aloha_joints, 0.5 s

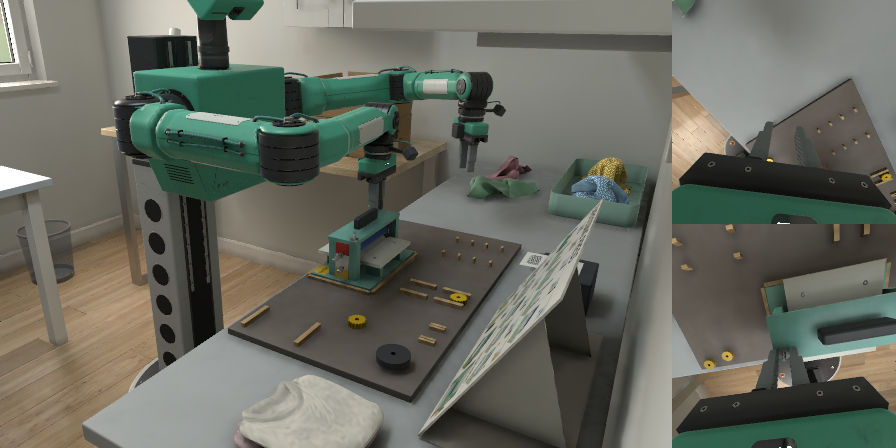R joints 90 7 -89 102 -90 90 -84, 460 92 130, 0 0 -100, -1 -100 0, 17. L joints 95 61 -88 99 94 -96 83, 585 376 184, 0 -1 -100, 70 -71 0, 32. Torso joints 555. Base. Camera 998 -1008 546, -48 80 -36, 86 51 1
[1.661, 1.060, -1.535, 1.729, 1.636, -1.675, 1.454, 0.29, 1.575, 0.126, -1.561, 1.788, -1.568, 1.579, -1.470, 0.15, 0.555, 0.000, 0.000, 0.000]

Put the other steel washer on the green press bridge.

[1.661, 1.060, -1.535, 1.729, 1.637, -1.676, 1.454, 0.29, 1.575, 0.126, -1.561, 1.788, -1.567, 1.579, -1.470, 0.24, 0.555, 0.000, 0.000, 0.000]
